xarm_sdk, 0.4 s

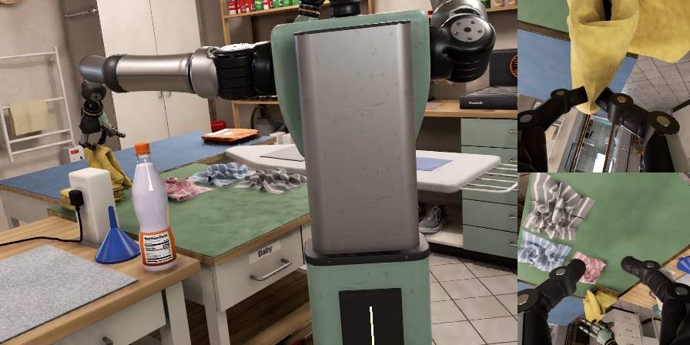R 485 127 1245, 3 27 -96, -100 3 -2, 34, tips 0 -27 145, 23 103 129, 0 25 146, -23 103 129. L 590 826 1048, 45 34 -82, -79 57 -20, 1, tips 0 0 139, 23 -105 127, 0 -19 142, -23 -103 129. Base. Camera -1141 59 1347, 96 13 -24, 10 -99 -10
right.set_servo_cartesian([485.1, 126.7, 1244.9, -178.7, 16.0, -91.3])
right.set_gripper_position(229)
right.move_thumb(0.0, -27.0, 145.1)
right.move_index(23.0, 102.8, 129.0)
right.move_middle(0.0, 24.7, 146.5)
right.move_ring(-23.0, 102.7, 129.1)
left.set_servo_cartesian([590.3, 826.0, 1048.2, -166.4, 32.1, -118.5])
left.set_gripper_position(9)
left.move_thumb(0.0, 0.3, 139.5)
left.move_index(23.0, -105.4, 126.5)
left.move_middle(0.0, -18.8, 142.3)
left.move_ring(-23.0, -103.0, 128.7)
base.move(0.0, 0.0, 0.0)

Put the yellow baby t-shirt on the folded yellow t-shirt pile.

right.set_servo_cartesian([484.5, 127.2, 1245.0, -178.7, 15.9, -91.3])
right.set_gripper_position(230)
right.move_thumb(0.0, -26.3, 145.3)
right.move_index(23.0, 103.1, 128.5)
right.move_middle(0.0, 24.8, 146.4)
right.move_ring(-23.0, 102.8, 129.4)
left.set_servo_cartesian([566.5, 844.2, 1034.3, -161.5, 31.1, -115.9])
left.set_gripper_position(4)
left.move_thumb(0.0, -5.7, 135.9)
left.move_index(23.0, -106.5, 125.4)
left.move_middle(0.0, -11.0, 139.5)
left.move_ring(-23.0, -103.1, 128.6)
base.move(0.0, 0.1, 0.0)
